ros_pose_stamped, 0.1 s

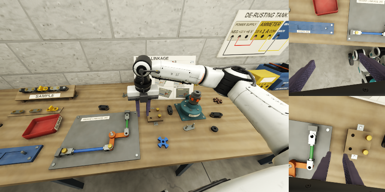R 463 -114 863, 1 0 -100, -19 -98 -1, 34. L 340 380 1057, 0 0 -100, 0 -100 0, 128. Base. Camera 151 -25 1260, 73 -22 -65, -29 -96 0
right_pose: {position: {x: 0.4634, y: -0.1138, z: 0.8627}, orientation: {x: -0.995, y: 0.097, z: -0.003, w: 0.002}}
right_gripper: {position: 0.0341}
left_pose: {position: {x: 0.3400, y: 0.3797, z: 1.0566}, orientation: {x: 1.000, y: 0.000, z: 0.000, w: 0.001}}
left_gripper: {position: 0.1280}
base: {forward: 0.0000, left: 0.0000, turn_left: 0.000}

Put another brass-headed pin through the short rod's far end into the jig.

right_pose: {position: {x: 0.4616, y: -0.1707, z: 0.8617}, orientation: {x: -0.995, y: 0.097, z: 0.000, w: 0.000}}
left_pose: {position: {x: 0.3400, y: 0.3798, z: 1.0566}, orientation: {x: 1.000, y: 0.000, z: 0.000, w: 0.000}}
